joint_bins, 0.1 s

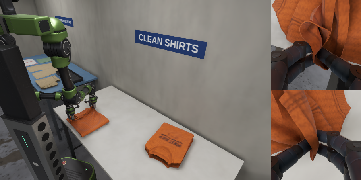R joints -12 -1 82 -15 -95 -48, 443 -138 62, 17 30 -94, 47 81 34, 0, tips 0 -12 144, 12 6 146, -12 5 147. L joints -62 -10 91 18 -72 118, 232 -40 63, 17 30 -94, -47 -81 -35, 0, tips 0 8 145, 12 -3 146, -12 -4 146. Torso joints 820. Base. Camera -701 -950 1017, 83 26 -50, 29 -96 -1

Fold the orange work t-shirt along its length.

127 129 125 128 130 129 0 128 128 128 128 128 128 128 128 128 129 128 126 128 130 126 0 128 128 128 128 128 128 128 128 128 128 128 128 128
